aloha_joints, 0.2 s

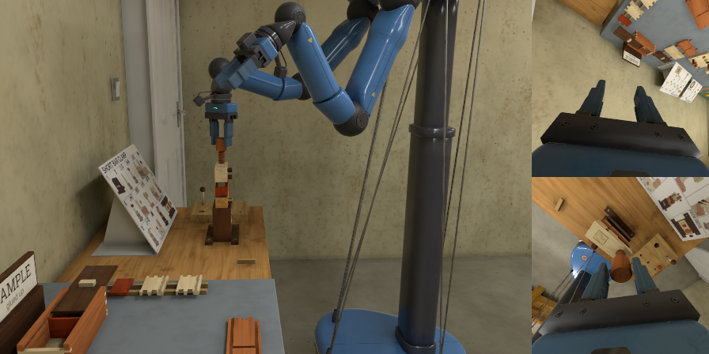R joints -30 40 67 0 -106 156, 582 72 305, 1 1 -100, 81 -59 0, 43. L joints 30 21 127 0 -97 0, 543 484 506, 66 39 -64, -50 87 1, 52. Torso joints 804. Base. Camera 499 1584 540, -4 -97 -23, -100 4 0
[0.524, 0.360, 2.216, -0.002, -1.701, -0.006, 0.55, -0.518, 0.694, 1.168, 0.007, -1.848, 2.724, 0.46, 0.804, 0.000, 0.000, 0.000]

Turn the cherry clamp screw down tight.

[0.524, 0.360, 2.216, -0.002, -1.701, -0.006, 0.55, -0.517, 0.692, 1.171, 0.009, -1.845, 2.226, 0.46, 0.804, 0.000, 0.000, 0.000]
